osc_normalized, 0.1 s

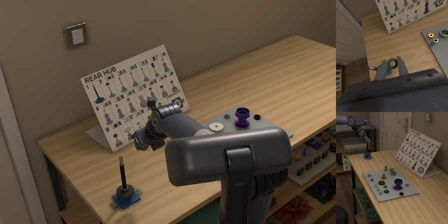R 503 -36 195, 64 -3 -76, -4 -100 1, 29. Base. Camera -343 462 938, 69 -48 -54, -60 -80 -4

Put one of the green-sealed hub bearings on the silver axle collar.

[0.017, 0.128, 0.026, 0.001, -0.003, 0.060, 0.99, 0.000, 0.000, 0.000]
